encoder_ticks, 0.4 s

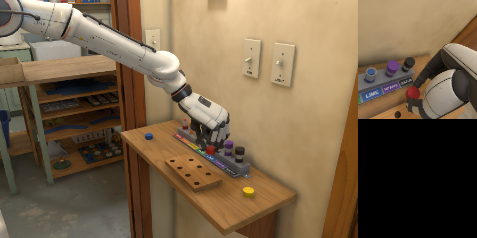R joints 10 31 88 -50 41 65, 763 -188 98, 11 7 -99, 55 -83 1, 13, tips 21 42 177, 22 88 178, 9 64 89, -14 60 80, -31 60 73. Torso joints 483. Camera 161 -786 528, 58 73 -37, 78 -62 -1
2165,2395,3054,1482,2516,2789,13,21,42,177,22,88,178,9,64,89,-14,60,80,-31,60,73,483

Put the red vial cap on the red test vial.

2065,2438,2956,1457,2631,2807,0,23,58,173,24,74,173,9,63,90,-14,60,80,-30,59,73,483
